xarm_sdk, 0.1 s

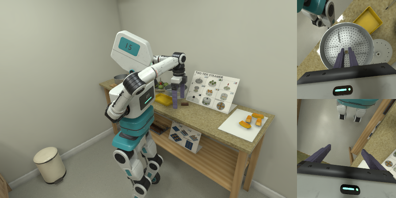R 372 -20 318, 0 0 -100, 0 100 0, 128. L 186 466 171, -15 -11 -98, -53 85 -2, 17. Base. Camera 651 -878 800, -44 78 -45, 89 45 -9
right.set_servo_cartesian([371.6, -20.1, 317.9, 179.9, 0.0, -180.0])
right.set_gripper_position(850)
left.set_servo_cartesian([185.5, 466.2, 171.4, -179.0, -10.8, -147.9])
left.set_gripper_position(112)
base.move(0.0, 0.0, 0.0)

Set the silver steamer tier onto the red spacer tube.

right.set_servo_cartesian([372.0, -20.1, 317.8, 180.0, 0.0, -180.0])
left.set_servo_cartesian([137.4, 509.1, 178.4, -180.0, -11.3, -155.7])
left.set_gripper_position(2)
base.move(0.1, 0.0, 0.0)
